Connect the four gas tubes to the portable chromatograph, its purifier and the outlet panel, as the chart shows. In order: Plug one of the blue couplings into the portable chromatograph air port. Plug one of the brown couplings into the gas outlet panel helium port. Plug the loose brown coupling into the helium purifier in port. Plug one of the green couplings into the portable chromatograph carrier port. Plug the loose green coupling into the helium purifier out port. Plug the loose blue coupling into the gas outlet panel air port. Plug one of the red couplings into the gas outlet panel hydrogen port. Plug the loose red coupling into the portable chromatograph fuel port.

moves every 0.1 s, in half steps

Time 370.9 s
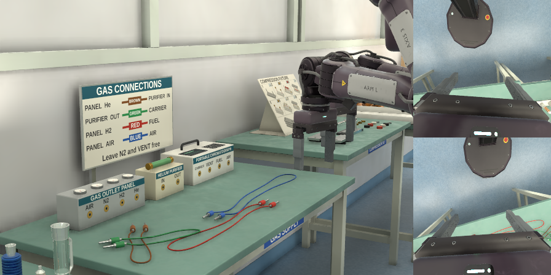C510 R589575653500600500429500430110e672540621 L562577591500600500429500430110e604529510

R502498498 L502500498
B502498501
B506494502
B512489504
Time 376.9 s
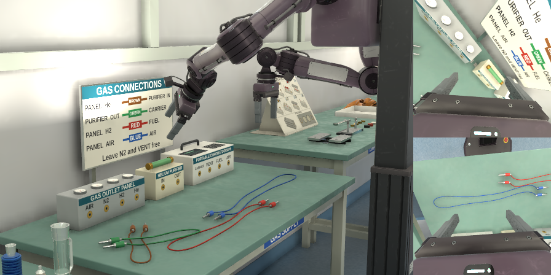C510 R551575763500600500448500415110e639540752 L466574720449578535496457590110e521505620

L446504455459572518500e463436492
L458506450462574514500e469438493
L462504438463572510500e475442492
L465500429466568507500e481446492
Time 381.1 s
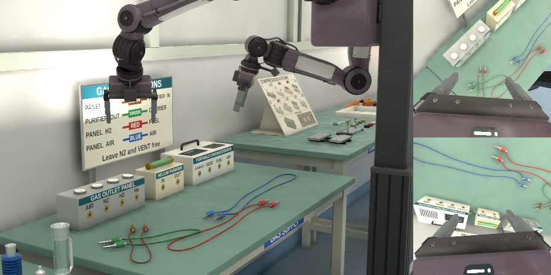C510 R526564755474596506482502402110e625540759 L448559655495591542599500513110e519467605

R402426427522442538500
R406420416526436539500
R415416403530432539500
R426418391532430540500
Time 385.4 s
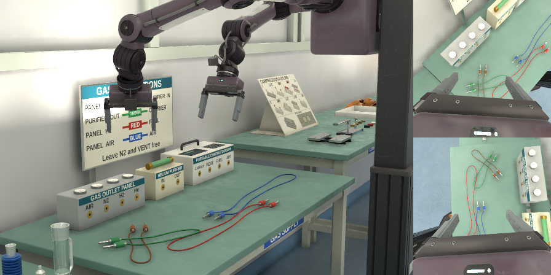C510 R507566703478591464414500551110e564476786 L448566655495591542599500513110e519472605

R502548500e497548495 L504548501e492544508
R504554501e497552493 L504552501e492548508
R504546501e499548496 L504544501e492546507
R504538501e499542496 L504538501e494542507
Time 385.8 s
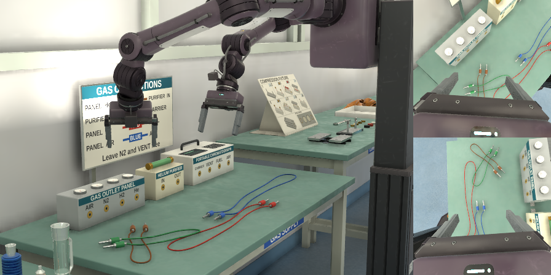C510 R507577703478591464414500551110e563486786 L447577655495591542599500512110e519482605

R504532501e499536496 L504530501e495536505
R504536501e497536495 L504534499e494536507
R504540501e497542495 L502538500e492542507
R504542501e499546496 L504542501e494546507
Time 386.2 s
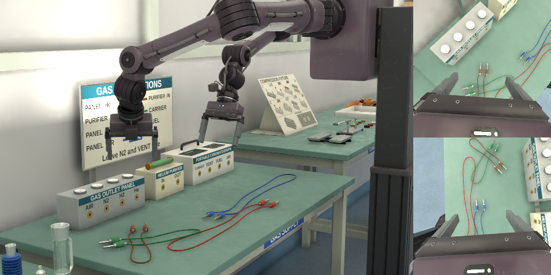C510 R508586703478591464414500551110e563495786 L448586655495591542599500513110e519491605

R502534500e499538496 L504536501e495540505
R502532500e499536496 L504532501e495536505
R504534501e499538496 L502530500e495538505
R504538501e499540496 L504536501e494540507
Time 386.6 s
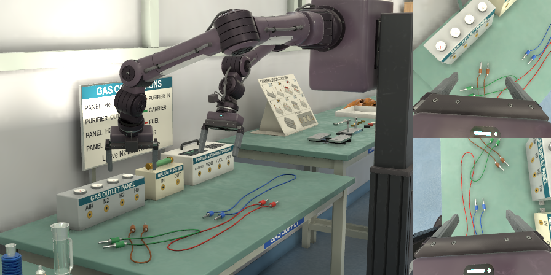C510 R508594703478591464414500551110e563503786 L448594655495591542599500513110e519499605

R504534501e499538496 L504534501e494536507
R504530501e499532496 L504530501e495532505
R502532502e497534495 L502532500e494536507
R502538500e497540495 L502536500e494540507
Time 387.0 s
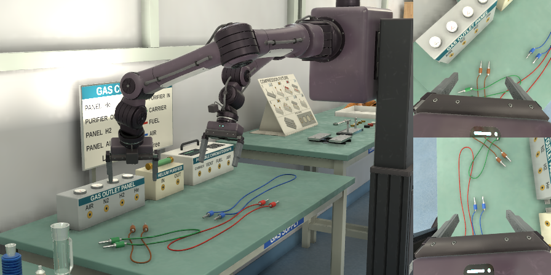C510 R507602704478591464414500551110e563510786 L448602655495591542599500513110e519507605

R504542501e499546496 L504540501e493542505
R504538501e498544498 L504538501e495544505
R502536500e499542496 L504536501e495542505
R502534500e497536495 L504532501e494538507
